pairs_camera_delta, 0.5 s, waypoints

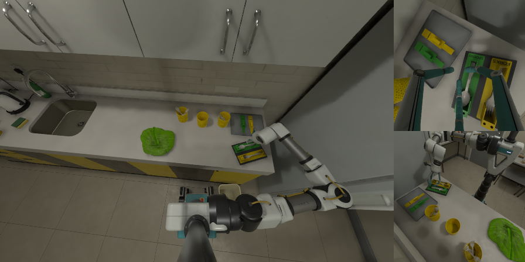R 428 57 1008, 17 10 98, 1 99 -10, 32, tips 0 -23 199, 19 11 199, -19 11 199. Base. Camera 1005, -1 -48 -87

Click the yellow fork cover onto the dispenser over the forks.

position x=+24 y=-82 z=+33 rotation rx=+18.3 ry=+4.8 rz=+44.0 grip=-1 index index_x=+0 index_y=+0 index_z=+0 middle middle_x=+0 middle_y=+0 middle_z=+0 | base forward=+0 left=+0 turn_left=+0.0
